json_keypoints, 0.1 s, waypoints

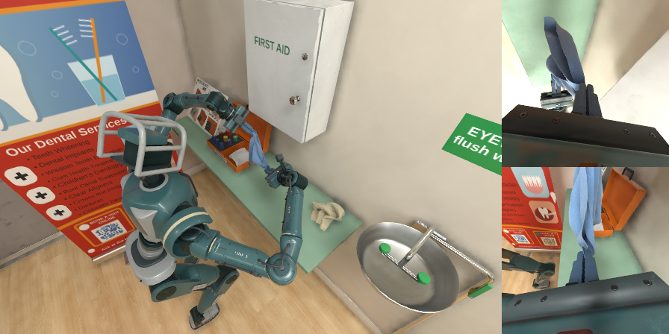R 462 -127 221, 8 88 -47, 97 3 23, 2. L 471 -9 357, 54 -45 -71, 81 7 58, 2. Base. Camera -4 -684 935, 41 60 -69, 81 -59 -4
{"right": {"points": [452.6, -232.9, 277.3, 451.5, -127.5, 218.9, 472.9, -126.8, 223.9]}, "left": {"points": [406.4, 45.1, 442.6, 480.0, -8.7, 363.8, 462.2, -10.2, 351.2]}, "base": [0.0, 0.0, 0.000]}

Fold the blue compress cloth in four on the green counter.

{"right": {"points": [451.0, -237.3, 272.2, 448.2, -132.2, 213.0, 473.0, -131.3, 219.0]}, "left": {"points": [406.7, 45.5, 441.4, 479.8, -8.8, 362.6, 462.4, -10.3, 350.3]}, "base": [-0.1, 0.1, 0.000]}
